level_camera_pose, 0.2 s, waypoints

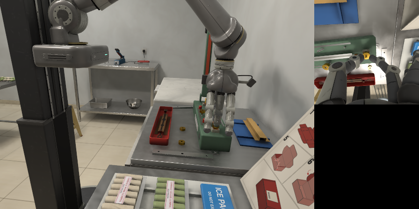R 217 258 631, 0 100 0, -27 0 -96, 13, tips 0 -19 176, 30 124 157, 0 17 178, -30 124 157. Base. Camera 366, 1 32 95, 100 -3 0
R554564408500600500473500404013t500500500i500500500m500500500r500500500 B500500500

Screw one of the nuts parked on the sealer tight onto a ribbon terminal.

R554564408500600500517500402014
